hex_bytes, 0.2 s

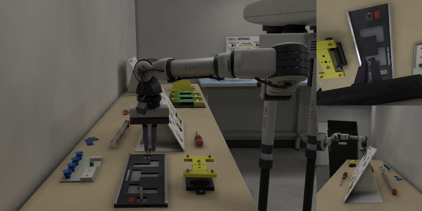R -31 317 895, -1 100 -1, -100 -1 -3, 10. Base. Camera 436, 0 21 98, 100 2 0

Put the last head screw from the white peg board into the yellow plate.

8785B27FE80780A691FFF800800800
